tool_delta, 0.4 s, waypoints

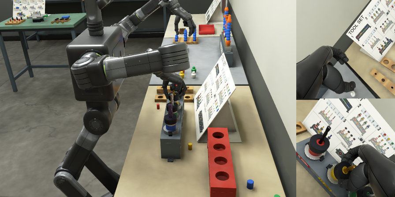R 76 666 1300, 0 100 1, 99 0 17, 42, tips 11 16 124, 25 72 125, 6 74 126, -10 43 56, -22 42 51. L 163 490 1687, 0 100 0, -88 0 47, 57, tips 15 -11 124, 24 -83 126, 6 -83 125, -10 -40 66, -22 -40 59. Base. Camera 832, -3 46 89, 100 7 0

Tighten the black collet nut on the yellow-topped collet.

R500500484500500501506t500497500i500502500m500502500r501500500l501499501 L500500501500500500501t500501500i500499500r500500500l500500500 B500500500
